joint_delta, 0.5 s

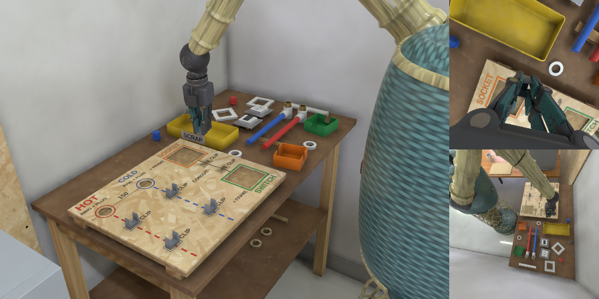R joints 137 -7 1 102 1 -35 88, 755 -176 114, 1 -8 -100, -99 -13 0, 15. Torso joints 615. Base. Camera 10 809 739, 48 -72 -50, -84 -54 -3

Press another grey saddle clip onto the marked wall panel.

R517429544566560544608485 B500500500
